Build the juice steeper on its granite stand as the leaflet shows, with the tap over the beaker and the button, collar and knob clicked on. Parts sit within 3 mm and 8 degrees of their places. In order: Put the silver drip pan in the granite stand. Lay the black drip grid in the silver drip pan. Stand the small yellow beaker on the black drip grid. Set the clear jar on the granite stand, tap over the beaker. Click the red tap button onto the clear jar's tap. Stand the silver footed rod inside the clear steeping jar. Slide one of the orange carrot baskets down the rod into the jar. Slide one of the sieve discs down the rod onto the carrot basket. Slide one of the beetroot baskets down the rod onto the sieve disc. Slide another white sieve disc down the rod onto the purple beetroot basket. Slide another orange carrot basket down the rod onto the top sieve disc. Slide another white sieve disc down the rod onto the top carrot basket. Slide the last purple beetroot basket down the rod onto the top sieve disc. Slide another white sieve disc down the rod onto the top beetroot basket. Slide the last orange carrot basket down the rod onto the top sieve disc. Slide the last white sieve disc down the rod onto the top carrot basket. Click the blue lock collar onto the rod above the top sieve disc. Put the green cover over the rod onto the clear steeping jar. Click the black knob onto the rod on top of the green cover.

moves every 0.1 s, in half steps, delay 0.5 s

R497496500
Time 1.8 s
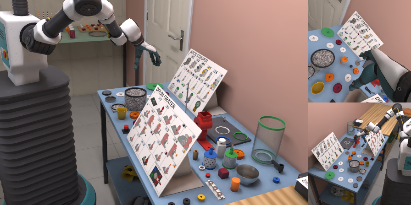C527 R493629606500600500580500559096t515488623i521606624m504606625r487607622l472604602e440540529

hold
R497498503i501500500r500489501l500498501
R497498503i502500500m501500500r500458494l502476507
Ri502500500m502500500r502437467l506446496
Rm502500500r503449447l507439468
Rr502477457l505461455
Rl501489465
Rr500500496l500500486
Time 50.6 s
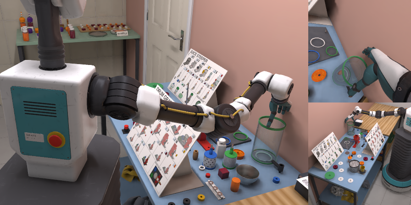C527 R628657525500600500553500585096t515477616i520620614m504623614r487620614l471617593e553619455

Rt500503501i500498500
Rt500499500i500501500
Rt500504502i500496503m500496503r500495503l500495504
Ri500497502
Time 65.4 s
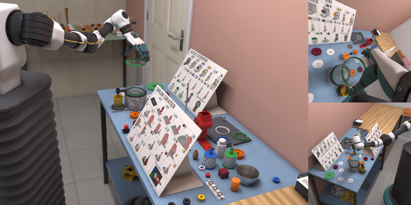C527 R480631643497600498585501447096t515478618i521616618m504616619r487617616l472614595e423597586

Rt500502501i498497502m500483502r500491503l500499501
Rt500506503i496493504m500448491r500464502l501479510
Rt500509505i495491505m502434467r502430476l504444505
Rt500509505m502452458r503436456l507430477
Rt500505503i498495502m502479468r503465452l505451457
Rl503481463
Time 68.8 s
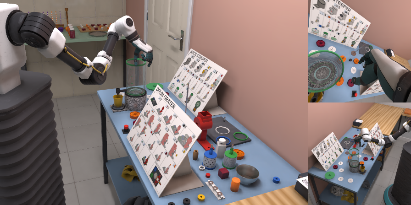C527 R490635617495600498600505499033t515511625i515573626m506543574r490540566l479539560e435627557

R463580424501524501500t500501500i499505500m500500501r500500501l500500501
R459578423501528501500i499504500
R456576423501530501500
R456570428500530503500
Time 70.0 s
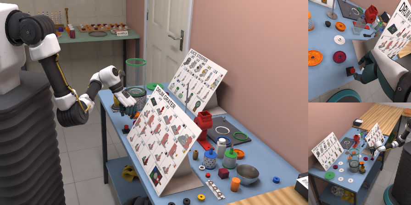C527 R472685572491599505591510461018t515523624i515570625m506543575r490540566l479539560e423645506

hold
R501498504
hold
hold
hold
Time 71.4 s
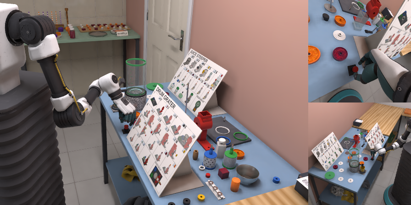C527 R471693572491599504591510460018t515523624i515570625m506543575r490540566l479539560e421646506

hold
Rt500505500i500496500
hold
Rt500505500i500496500
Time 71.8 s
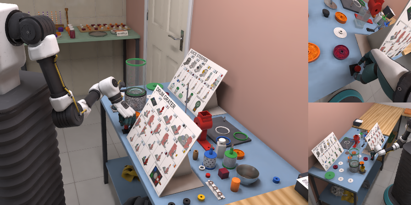C527 R471697572491599504591510460018t515523624i515570625m506543575r490540566l479539560e419647506

Rt500504500i500496500
Rt500504500i500496500
Ri500496500
Rt499500500i500499500
Rt500506498i501494498m500500499r500500499l500500499
Rt501513496i502488496m500500497r500500497l501500497
Rt502517495i503484495
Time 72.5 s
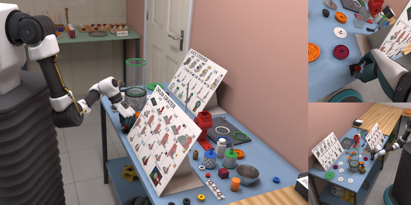C527 R471697572491599504591510460010t515529624i515565625m506543575r490540566l479539560e419647506

Ri502485495m500500497r500500497l501501497
Ri502485495m500500497r500500497l501500497
R499490501m500500497r500500497l501500498
R499476501m500500497r500500497l500500498
R499464501
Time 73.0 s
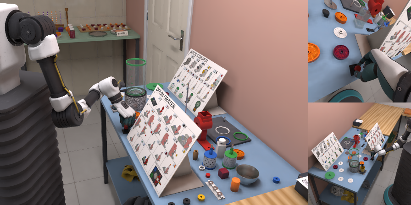C527 R471697572491599504591510460007t515531624i516563625m506543573r490540565l479539559e419647506

R499464501m500500497r500501497l500500498
R497472500
R497484500m500500497r500501498l500501498
hold
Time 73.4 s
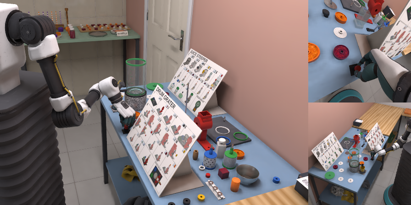C527 R471697572491599504591510460006t515532624i516563625m506544570r490540561l479539555e419647506

Rm500501498r500501498
hold
R498490507500498500500m500501498r499501499l500501499
R498478518500496500500
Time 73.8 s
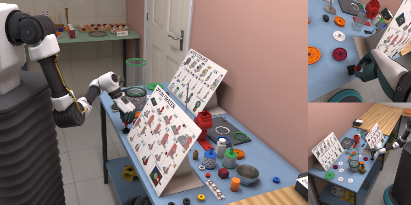C527 R471690572491599504591510460006t515532624i516563625m506544566r490541558l479539553e421646506

R495466538500488500500
R486462561500476500500
R477462580500466500500
R471460591500462500500
R466456594499458499500
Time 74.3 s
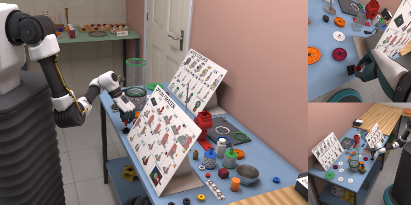C527 R471690572491599504591510460007t515532624i516563625m507545563r490542556l478541551e421646506

R464454593500458500500
R463452591500458500500
R463450588500460500500
R463448588501462499500
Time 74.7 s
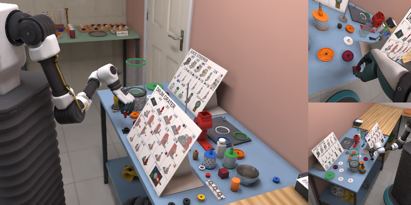C527 R469683583490599503596510474007t515532624i516563625m507545562r490542556l478541551e418647515

R466448588501466499500
R473452587501472499500
R479460582500478500500
R487476565500484500500
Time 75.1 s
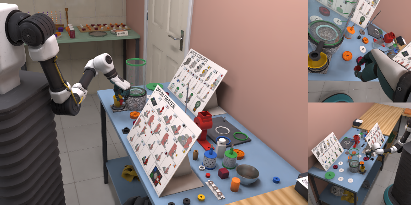C527 R462674603490599499599510504007t515532624i516563625m507545562r490542556l478541551e411647532

R493494545
R497504523501496501500
R497502508
hold
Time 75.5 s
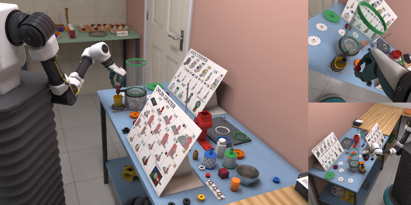C527 R455664621491600497596510528007t515532624i516563625m507545562r490542556l478541551e405642547

hold
Rt503515495r500501499
hold
hold
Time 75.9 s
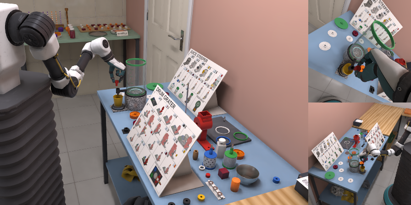C527 R453662632490599496593510535007t515532624i516563625m507545562r490542556l478541551e405638555

R499496496
hold
hold
hold
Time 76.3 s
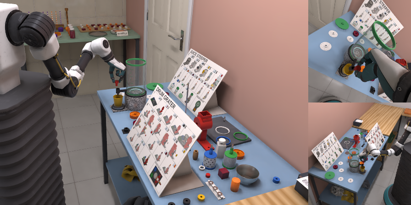C527 R453662632490599496593511536007t515532624i516563625m507545562r490542556l478541551e405638555

R503508503
R507520507501500499500
R506524506
R500520500
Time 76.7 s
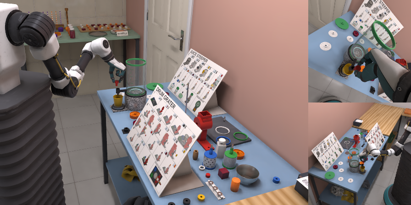C527 R454662631490599496593510536007t517532624i516563625m507545562r490543556l478542551e405638555

R499516499
R497516497
R497516500
R497514500
